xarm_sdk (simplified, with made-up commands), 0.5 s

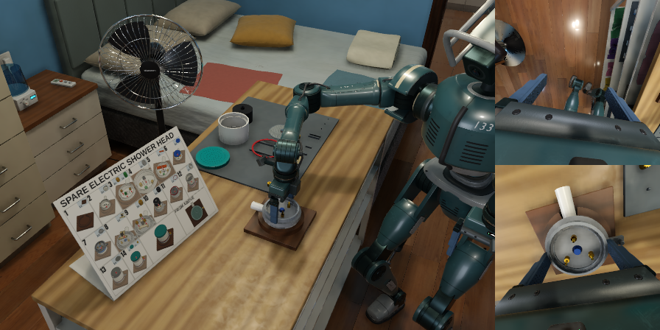R 531 -243 868, 1 -1 -100, -91 -42 0, 103. L 432 277 1037, 1 0 -100, 22 -98 0, 110. Base. Camera 1212 490 1802, -47 -63 -61, -80 60 0
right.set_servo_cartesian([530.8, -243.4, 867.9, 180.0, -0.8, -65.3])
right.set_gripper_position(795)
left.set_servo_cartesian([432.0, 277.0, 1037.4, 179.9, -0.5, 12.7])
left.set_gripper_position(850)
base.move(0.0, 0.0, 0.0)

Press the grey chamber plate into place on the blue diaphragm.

right.set_servo_cartesian([530.9, -243.6, 866.0, 179.4, -0.7, -65.3])
right.set_gripper_position(718)
left.set_servo_cartesian([435.7, 275.7, 1036.4, 180.0, -0.3, 12.7])
base.move(0.1, 0.1, 0.0)
